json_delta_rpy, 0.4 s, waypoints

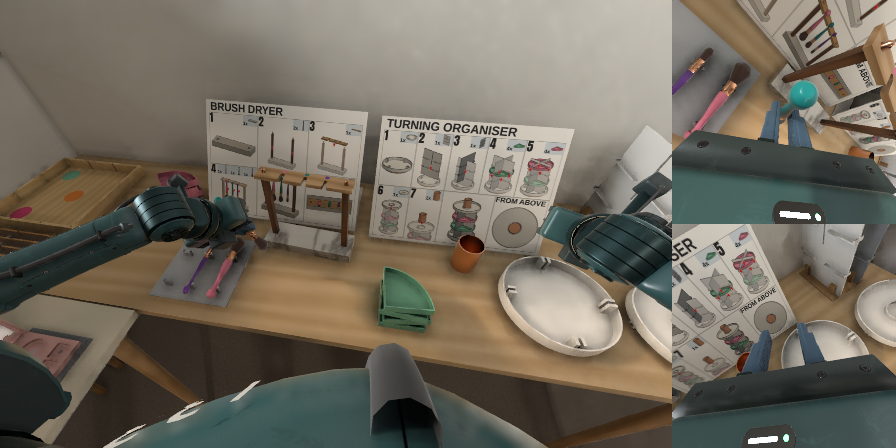R 513 -329 212, 75 -33 -57, -41 -91 -2, 37. L 484 268 140, 63 -12 -77, 35 -83 42, 12. Base. Head 10 46. Camera 109 13 575, 69 12 -72, 17 -99 0

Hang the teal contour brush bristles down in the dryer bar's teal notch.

{"right": {"position": {"x": 0.1, "y": 0.1, "z": -0.1}}, "left": {"position": {"x": 37.2, "y": -70.9, "z": 4.3}, "rotation": {"roll": 18.1, "pitch": 1.4, "yaw": -18.7}, "grip": 0.00}, "base": {"forward": 0.1, "left": 0.1, "turn_left": 0.0}, "head": {"pan": -0.2, "tilt": -0.1}}
